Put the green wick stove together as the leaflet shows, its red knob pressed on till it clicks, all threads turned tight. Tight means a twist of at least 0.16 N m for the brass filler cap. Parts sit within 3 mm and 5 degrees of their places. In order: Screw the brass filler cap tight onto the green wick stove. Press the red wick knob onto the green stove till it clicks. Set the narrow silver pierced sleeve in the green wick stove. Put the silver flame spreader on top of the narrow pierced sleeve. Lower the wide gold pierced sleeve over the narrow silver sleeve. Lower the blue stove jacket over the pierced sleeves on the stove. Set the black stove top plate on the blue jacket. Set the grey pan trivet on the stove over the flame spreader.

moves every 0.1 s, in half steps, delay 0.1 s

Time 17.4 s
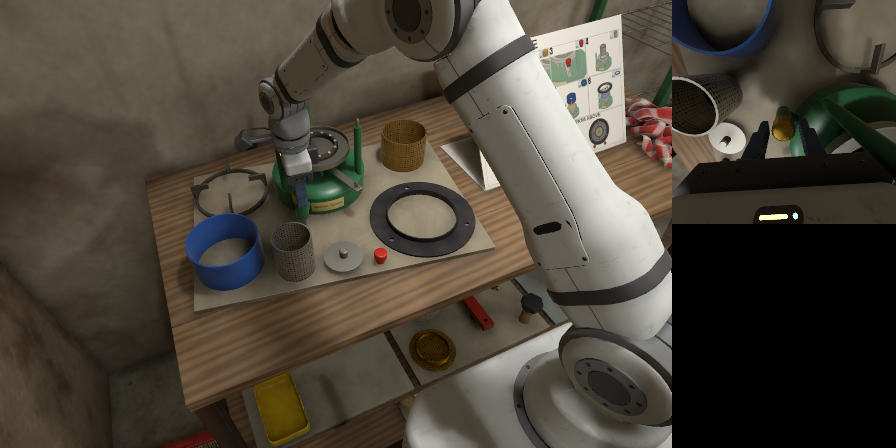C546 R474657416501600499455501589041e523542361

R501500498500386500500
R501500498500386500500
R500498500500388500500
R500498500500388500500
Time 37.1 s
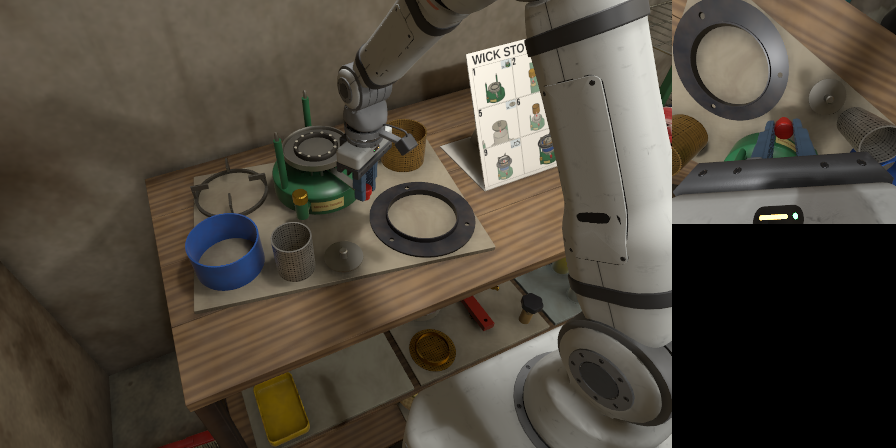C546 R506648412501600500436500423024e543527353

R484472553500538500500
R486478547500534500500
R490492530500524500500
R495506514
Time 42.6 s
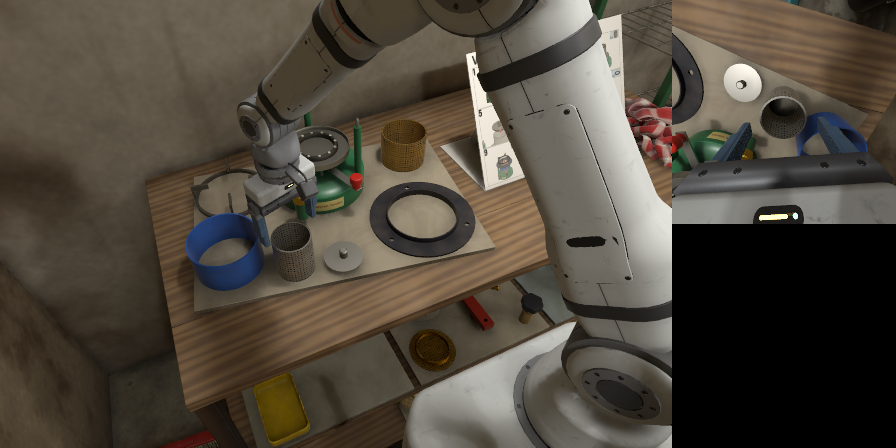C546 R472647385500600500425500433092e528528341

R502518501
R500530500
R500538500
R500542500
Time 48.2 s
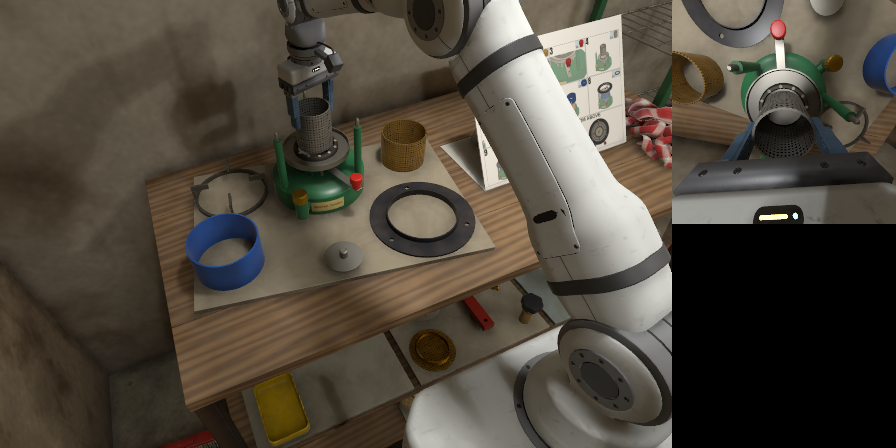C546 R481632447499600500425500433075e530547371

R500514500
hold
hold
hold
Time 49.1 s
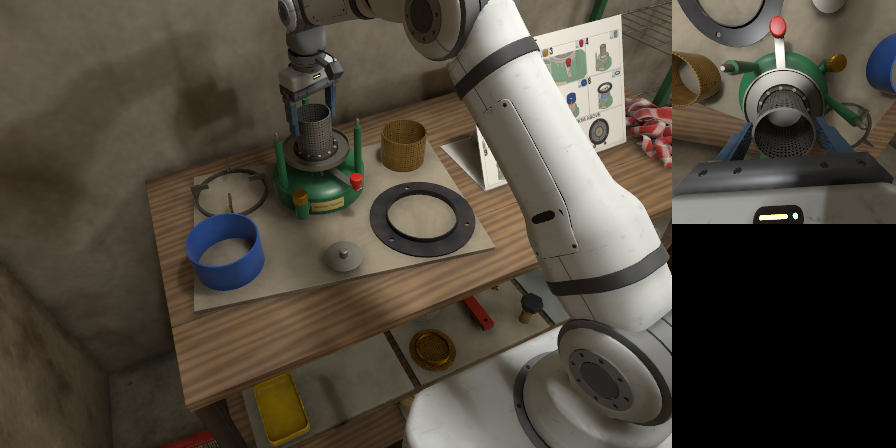C546 R481634447499600500425499433086e530548372

R501482498
R501460498
R501436498
R503428490
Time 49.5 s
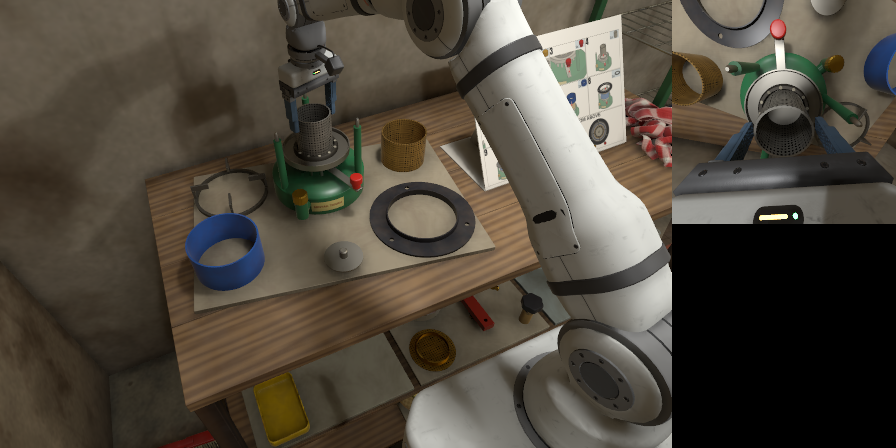C546 R481629447499600500425499433086e531546371

R506440475
R512470454500500500460
R518504431500500500460
R523530415500500500460
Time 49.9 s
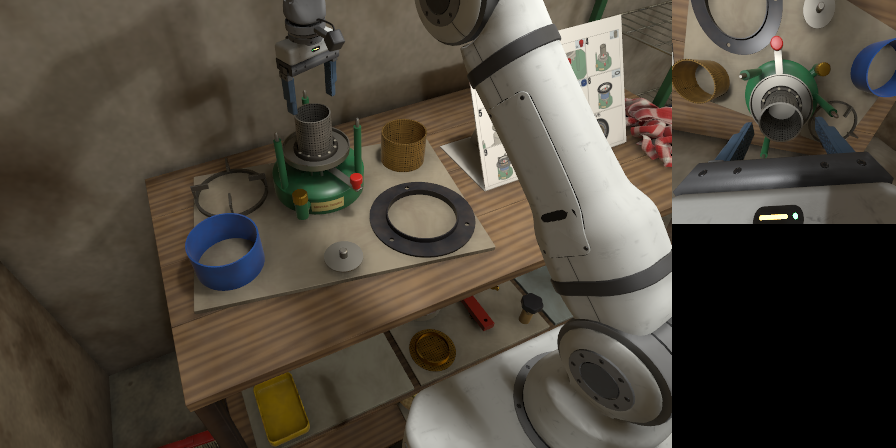C546 R483619441499600500425500433086e534537363

R523544408500500500460
R523548405498498499460
R524550403498498499468
R524550403
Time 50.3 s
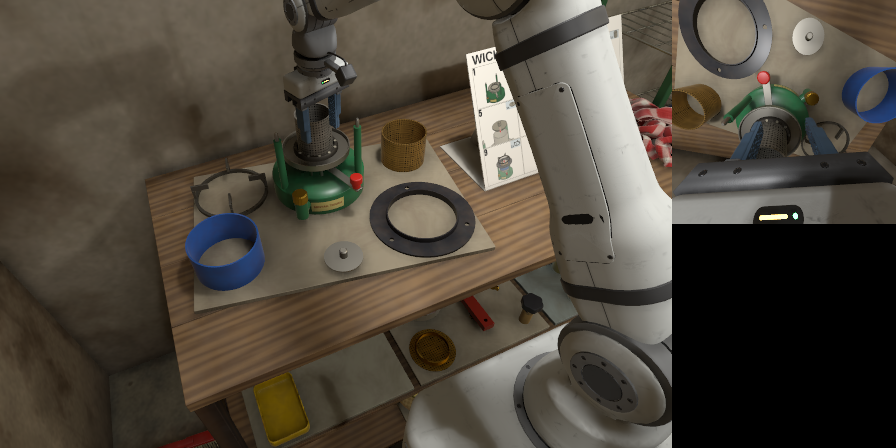C546 R488628422499600500426500433050e538528352

R524550403
R523552405
R521554407
R520560415
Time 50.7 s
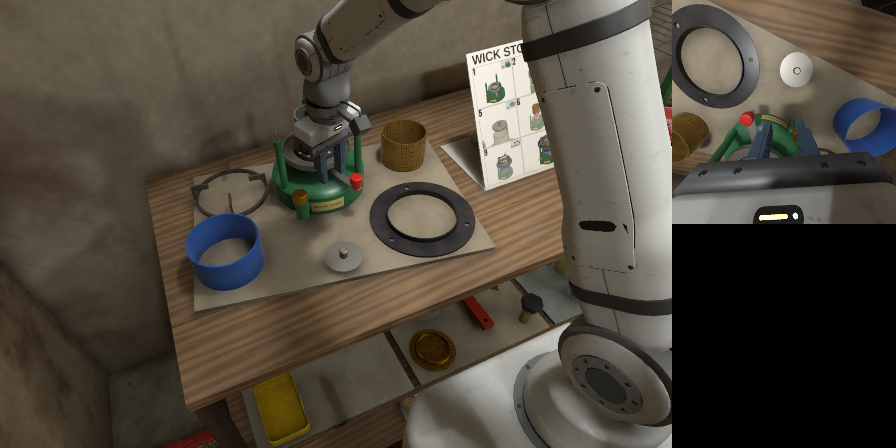C546 R492639403499600500426500433032e540523344

R518568429
R513576452498498499500
R506580475
R503572492
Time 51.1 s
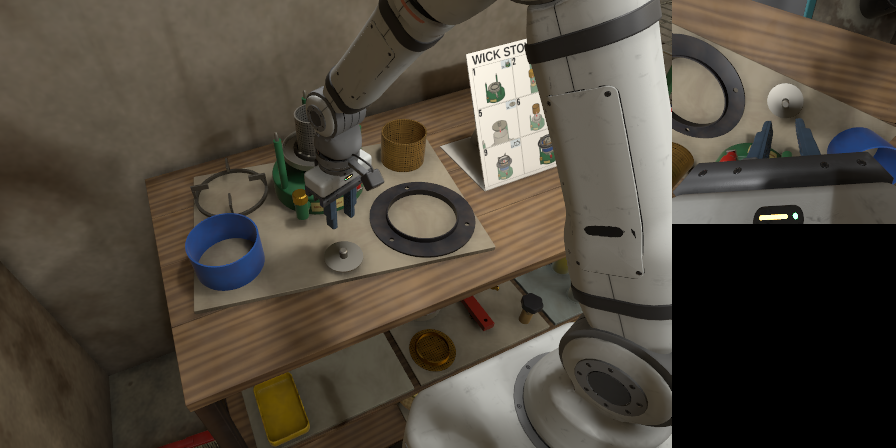C546 R496653390500600500426500432032e537525345

R501552498
R500528500
R500510500
hold
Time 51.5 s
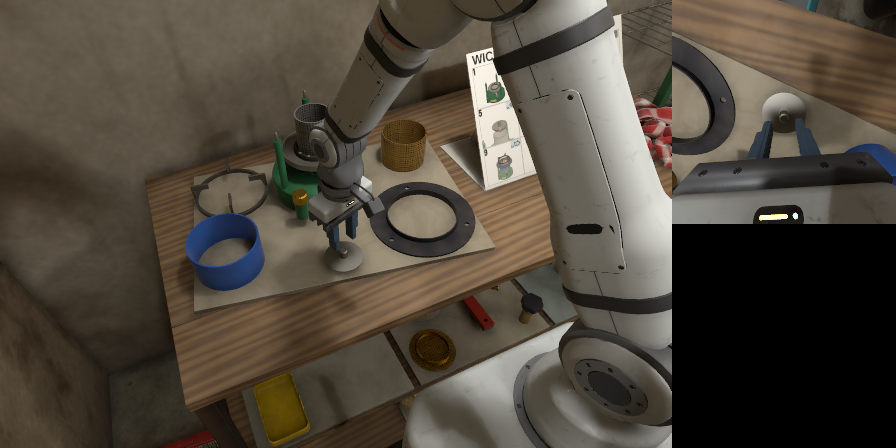C546 R496662389500600500426500432032e533528349

hold
R500500500
R500502500
R500510500
R500518500
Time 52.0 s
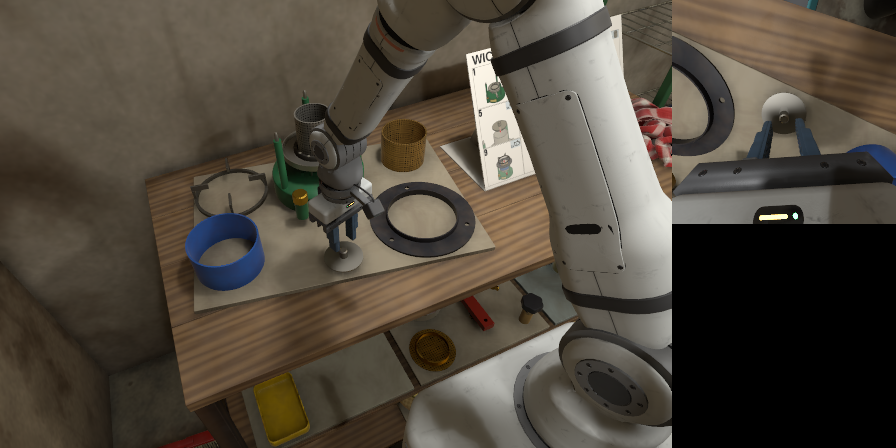C546 R496663389500600500426500432032e533529349

R500530500
R499538502
R500536500
R499526502
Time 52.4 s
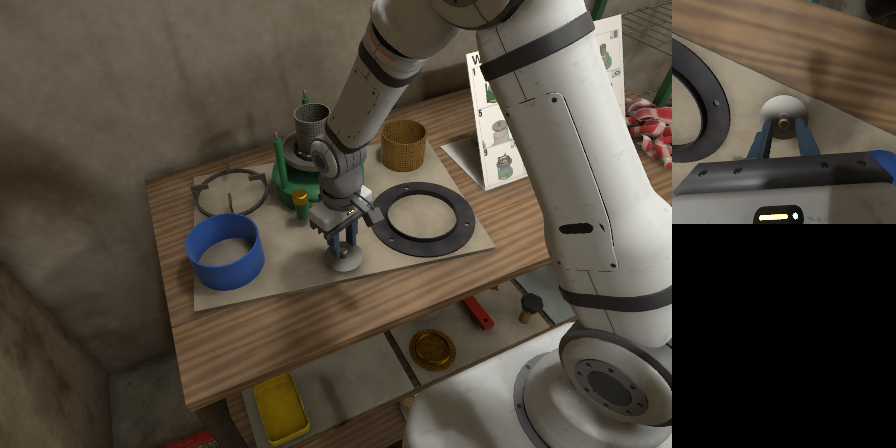C546 R496669389500600500426500432032e530532352

R500514500
hold
hold
R501498498502500501468
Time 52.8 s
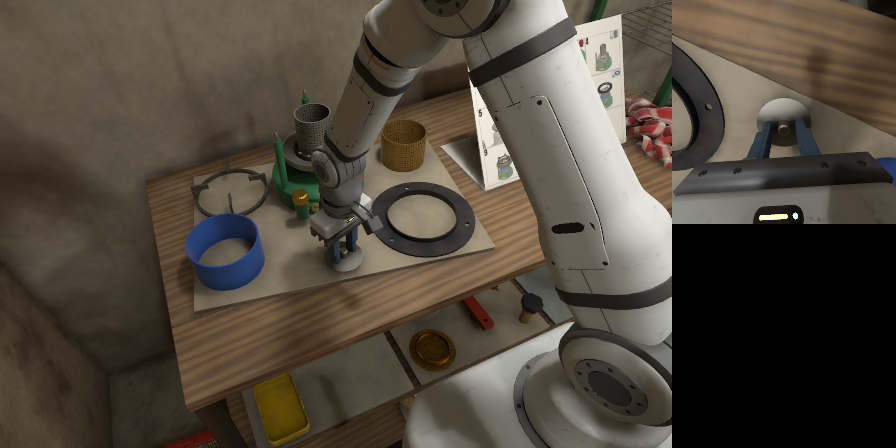C546 R496672390500600500426500432032e529533353

hold
R500500500500500500500
hold
R500500500
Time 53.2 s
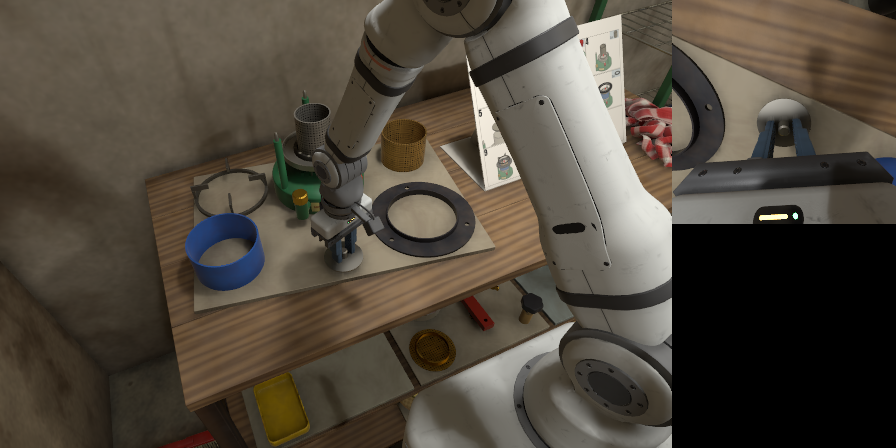C546 R496672389500600500426500432016e529533353

hold
hold
hold
R500488500
R500472500
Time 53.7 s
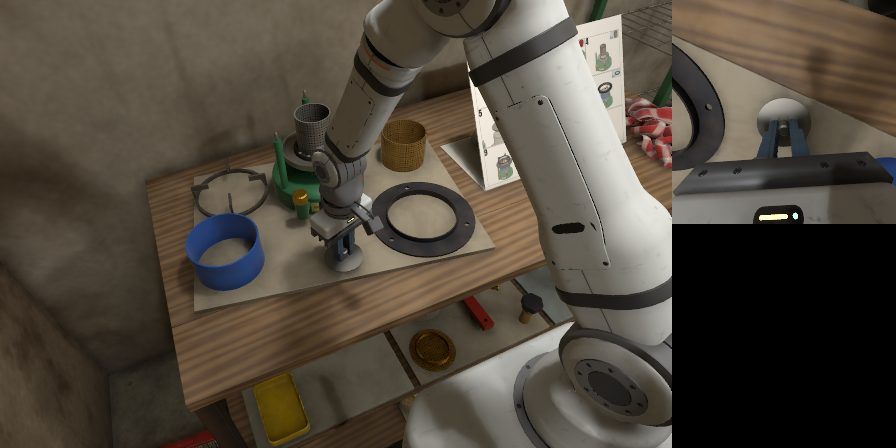C546 R496672389500600500426500432015e529533353

R500444500
R500420500
R499400502
R499392504
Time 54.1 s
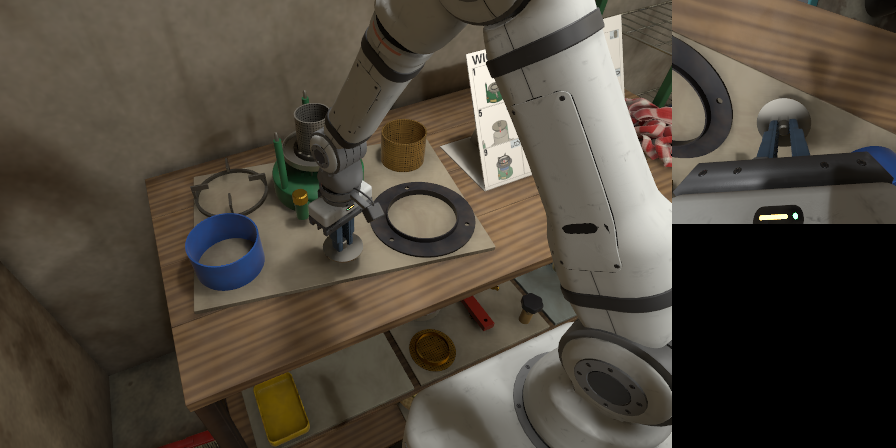C546 R496659390500600500426500432015e536526346

R497392518
R492396534
R487406555
R483420570
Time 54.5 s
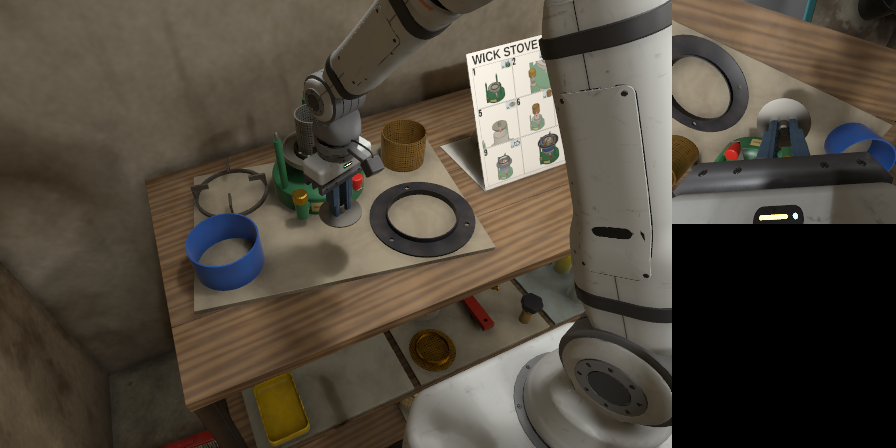C546 R495638394500600500426500432015e543521340

R479436586
R477450595
R475462601
R474466603
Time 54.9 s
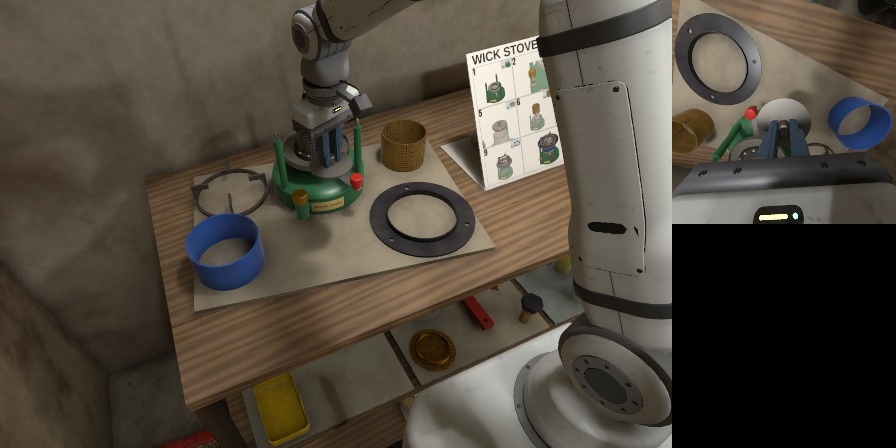C546 R490625412500600500426500432015e541525348

R473468604
R474468603
R477468599
R479470593
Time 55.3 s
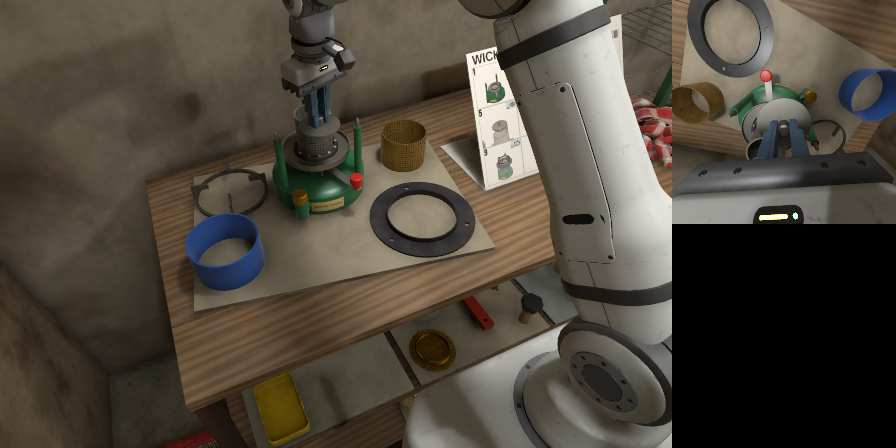C546 R485619433500600499426500432015e535535361

R482482576
R485496554
R493510527
R498518509
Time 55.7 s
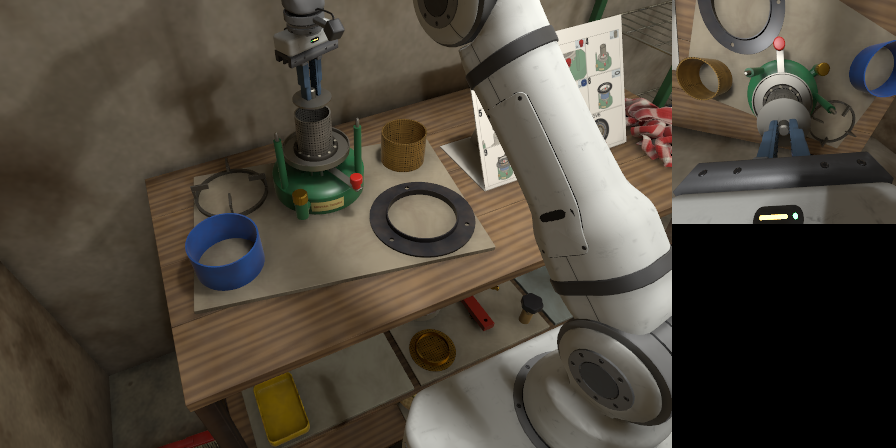C546 R481616447500600500426500432015e532544369

R500514500
R500506500
hold
hold
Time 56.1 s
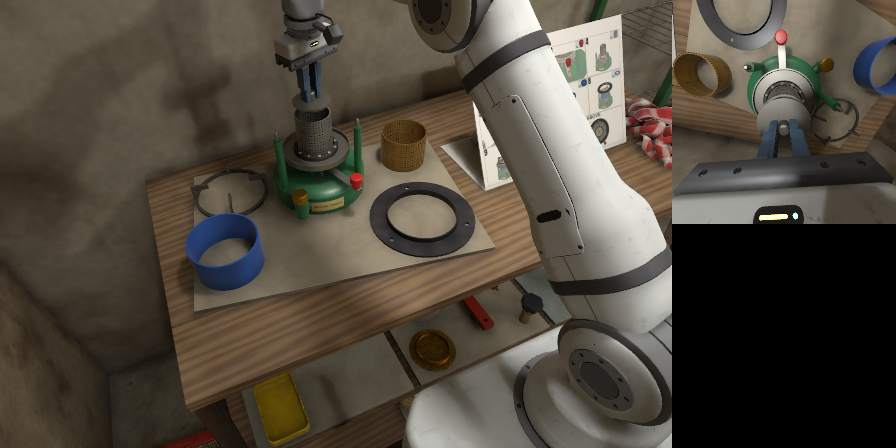C546 R481619447500600500427500432015e531545370

hold
R498510499
R498518499
R500524500
R500522500
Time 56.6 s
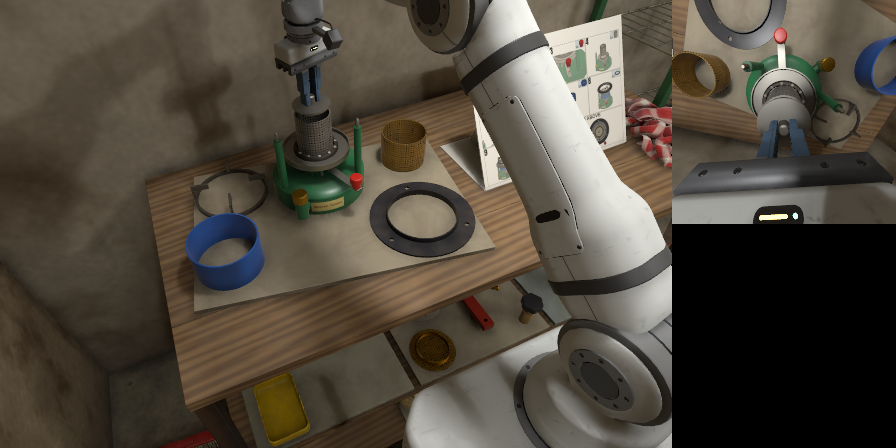C546 R481622447500600500427500432015e531545370

R500522500
R500518500
R500510500
hold
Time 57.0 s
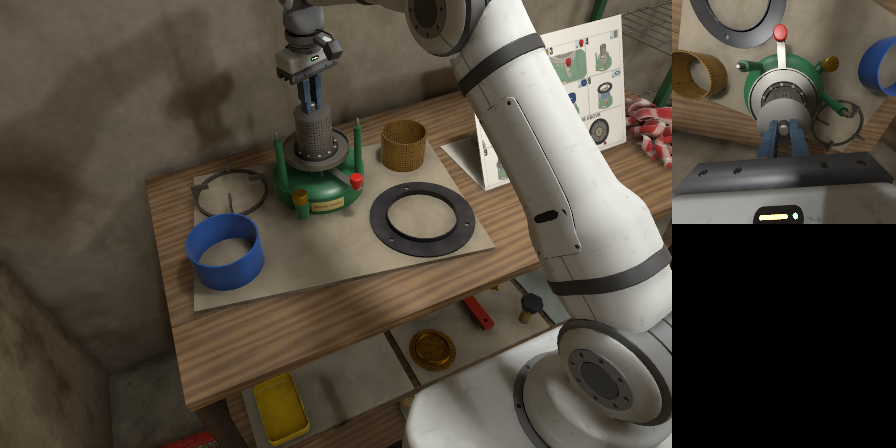C546 R481626447500600500427500432015e531546371

hold
R500500500500500500511
hold
hold
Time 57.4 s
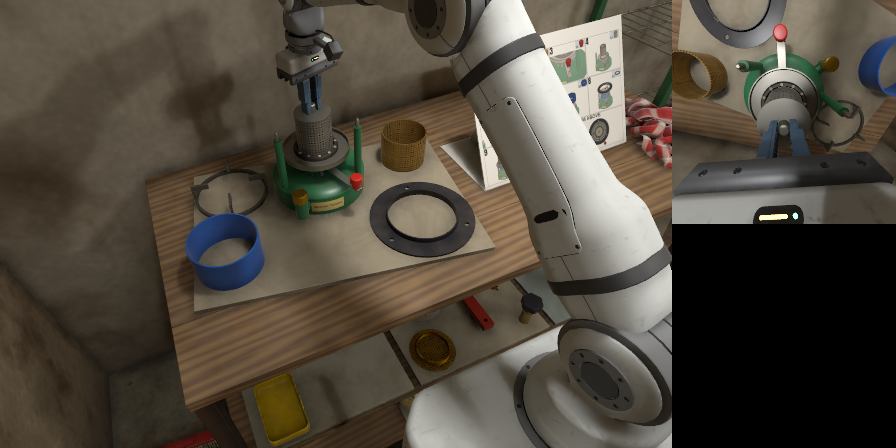C546 R481626447500600500426500432024e531546371

hold
R501492498
R501482498
R503462500
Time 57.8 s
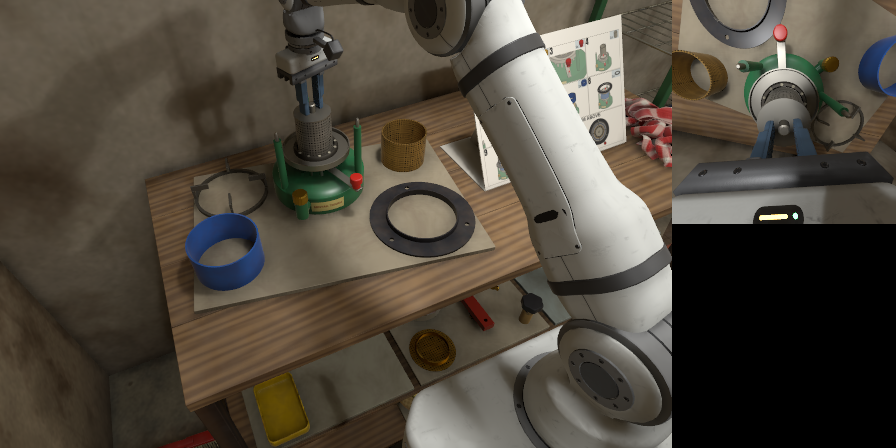C546 R481624447500600500426500432026e531546370

R506444502
R522446507500502500500
R543468512500504500500
R567498520500504500540
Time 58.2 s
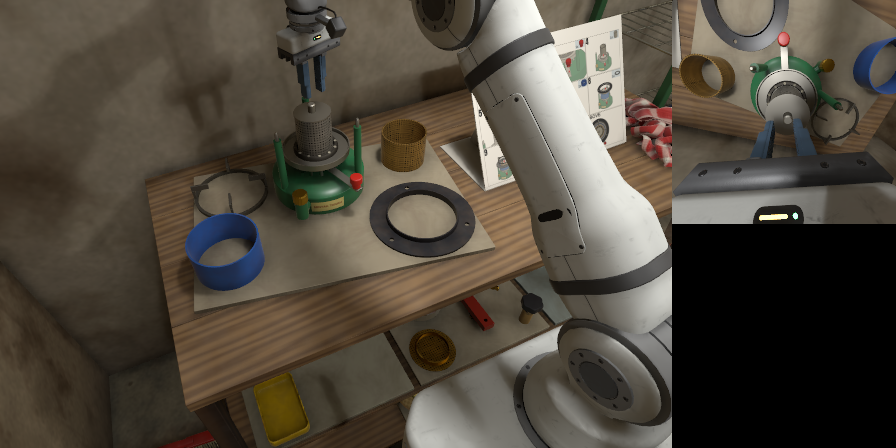C546 R484616448500600500426500433026e532544370

R585520526500506500540
R596534528500506500540
R600536529500506500540
R602536530501506498540
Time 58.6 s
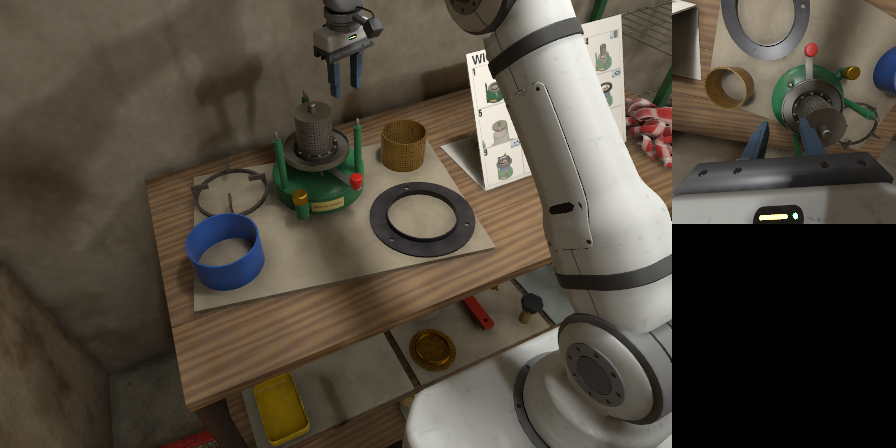C546 R504621454499600500423499436051e542541371

R602538530501508498540
R600540529501508498540
R597542529500508500540
R590548526500506500532
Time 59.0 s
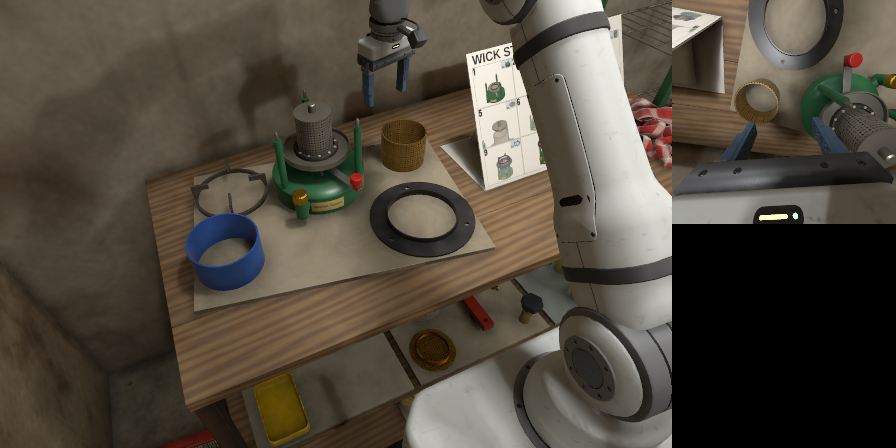C546 R524629460500600500420500440087e551541375

R578560522498506499500
R553570516501506498500
R527578510501504498500
R509570502500504500500
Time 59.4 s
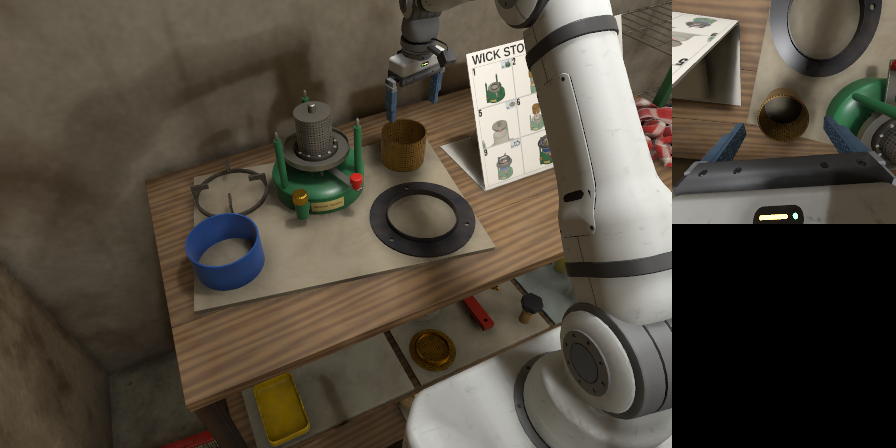C546 R536642464500600500418500443110e555545380

R503550500
R500528500
hold
hold
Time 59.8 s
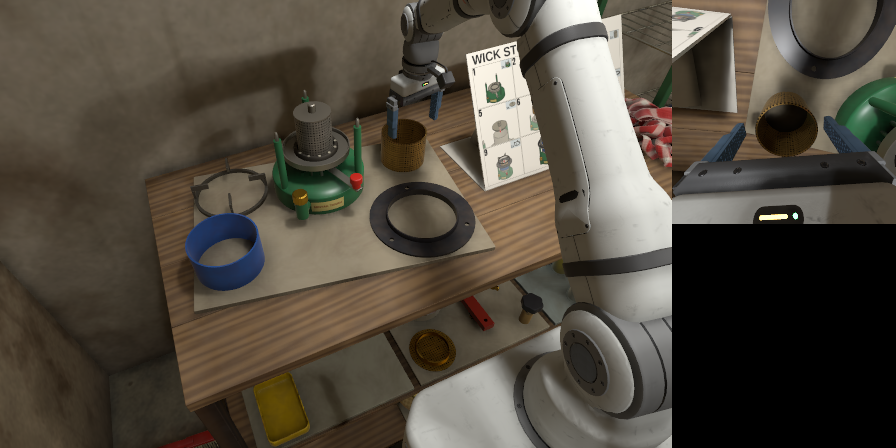C546 R536650464500600500417500444110e555548383

hold
hold
R498510499
R496522499
R496534499
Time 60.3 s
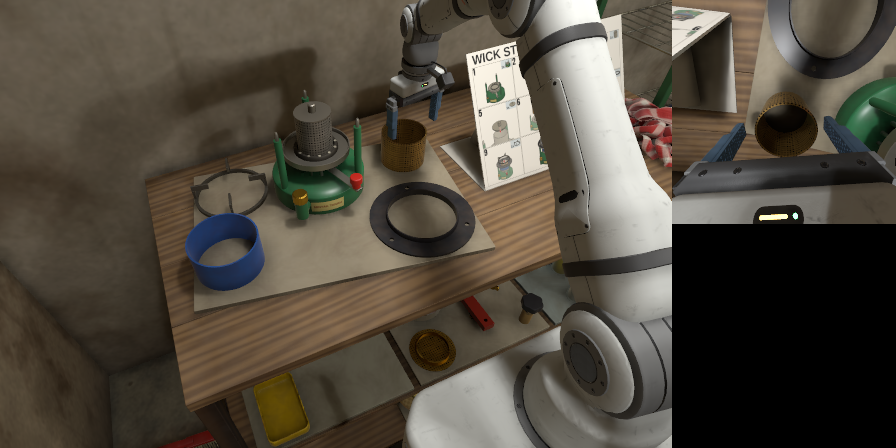C546 R536651463500600500417500444110e554549383

R496538502
R496538505
R495534511
R491528516
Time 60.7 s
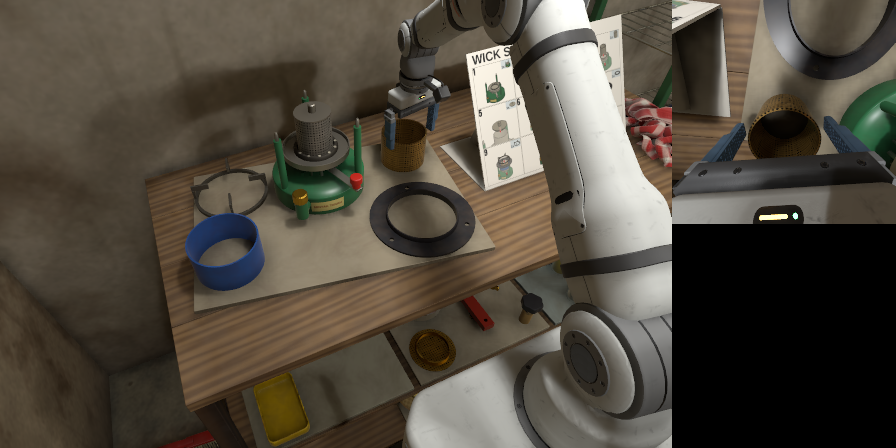C546 R535658464500600500417500444110e553553386

R489526519
R486520519
R488516516
R493508510
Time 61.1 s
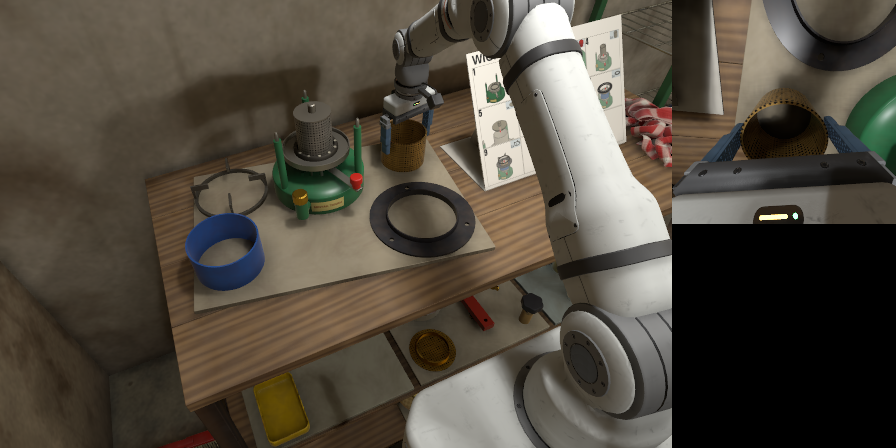C546 R532663468500600500417500444110e552559389

hold
hold
R500498500500500500460
R500498500500500500460
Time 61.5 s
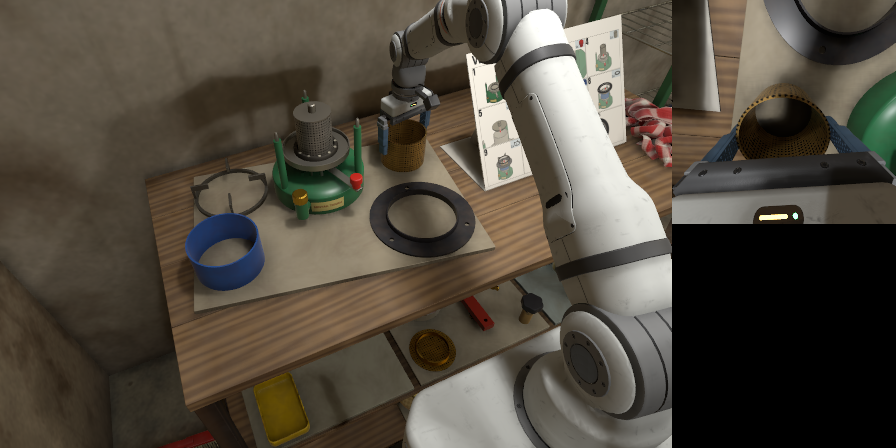C546 R532664469500600500417500444110e552559390

R500500500500500500460
R501500498500500500460
R500500500500500500490
R500500500500500500490
R500500500500500500490
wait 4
R500488500
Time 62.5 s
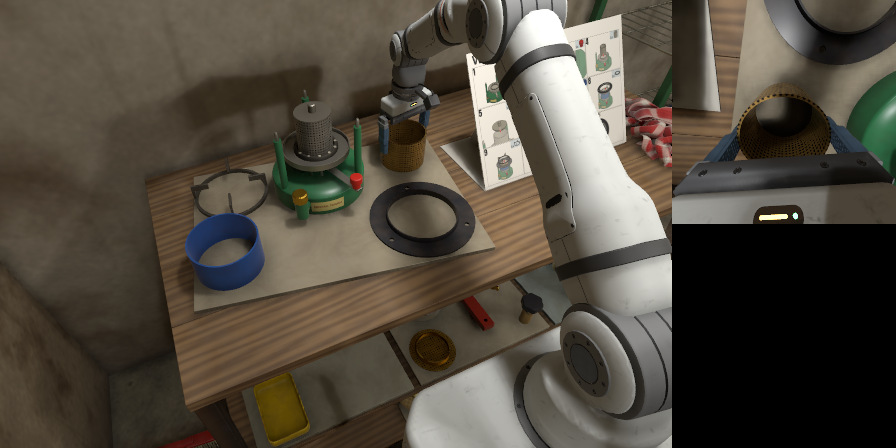C546 R532664469500600500417500444106e552560390

R500470500
R500440500
R501414498
R501396498
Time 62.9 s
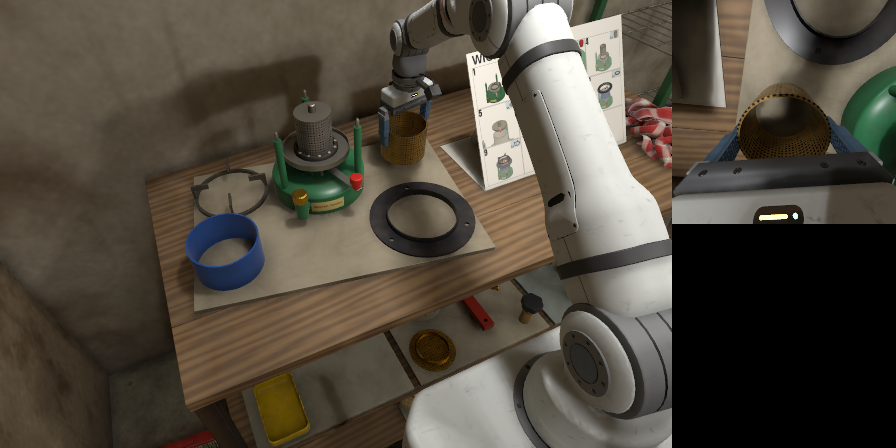C546 R532654469500600500417500444106e552555387

R501388498
R498384499
R497384498
R486388492
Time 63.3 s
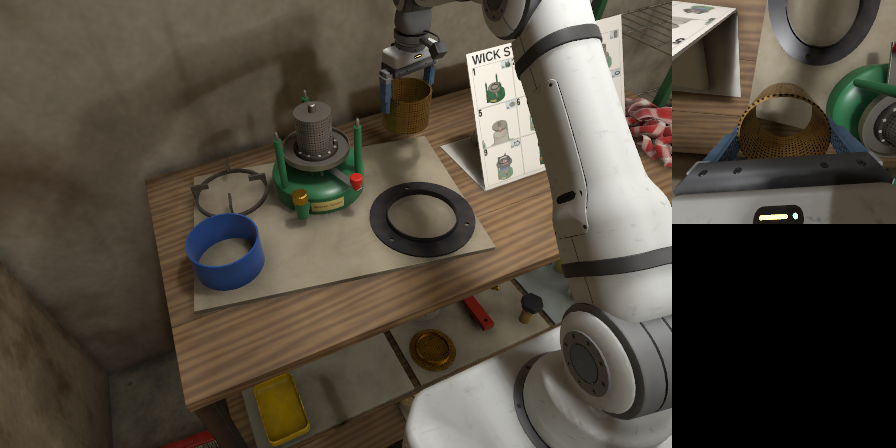C546 R532634469500600500417500444106e553549383

R471394486
R447406478
R426424468
R411448462
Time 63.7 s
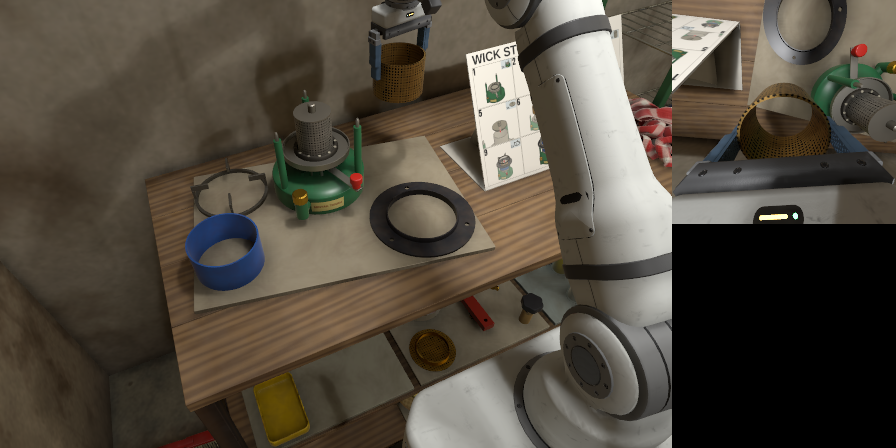C546 R522612465500600500417500444106e550542376

R402468458
R396480456
R394484455
R397488454
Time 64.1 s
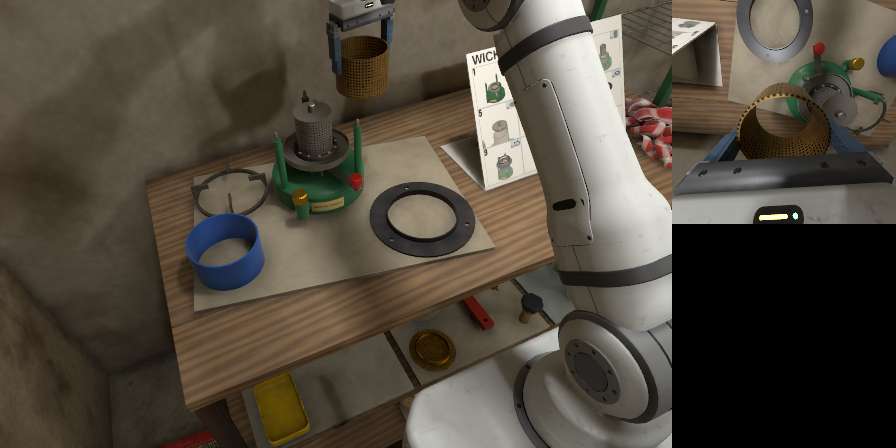C546 R501607456500600500417500444106e541541372

R400490457
R414490462
R431492469
R459504482
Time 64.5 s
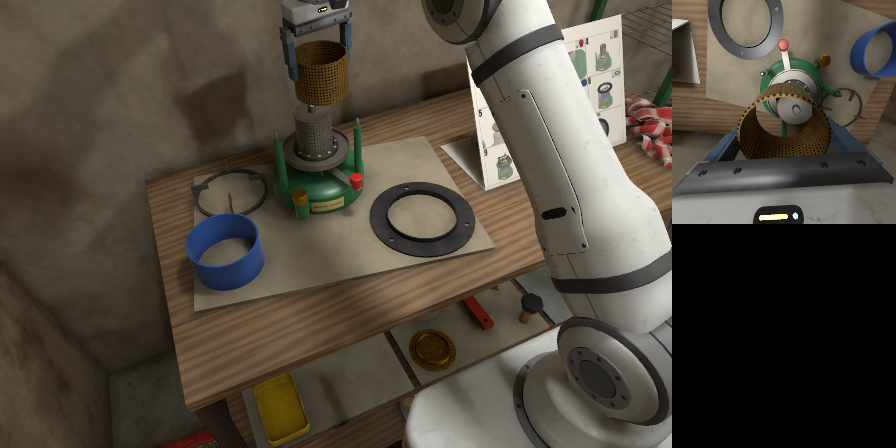C546 R485605449500600500417500444106e535543369

R482512491
R494510498
R498502499
hold
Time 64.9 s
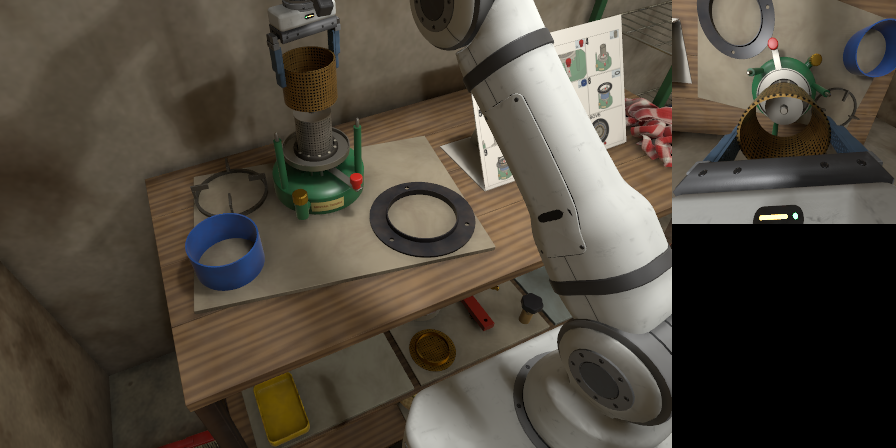C546 R481607447500600500417500444106e532544369

hold
hold
R503508500
R502522501
R502542501
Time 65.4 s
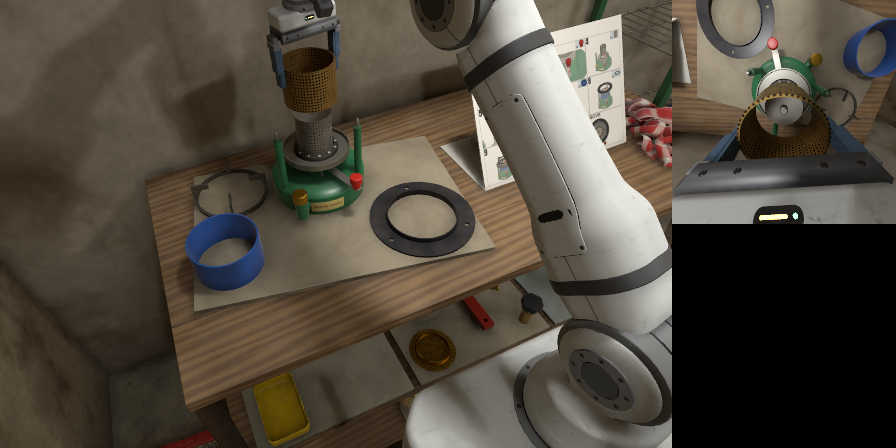C546 R481609447500600500417500444106e532544369

R500558500
R500568500
R500572500
R500572500
